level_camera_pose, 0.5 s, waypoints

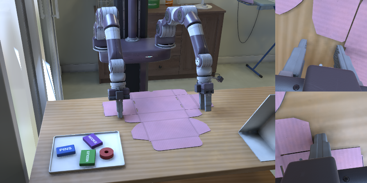R -74 738 1190, 6 93 -35, -98 0 -18, 0. L 330 730 1247, 7 94 -34, -18 35 92, 51. Base. Camera 1514, 0 46 89, 100 -1 0
R482684547506593465402500482000 L582683562507594466482535592051 B500500500

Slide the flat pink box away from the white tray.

R479685560505595470401500483000 L580684572505596471484529594052
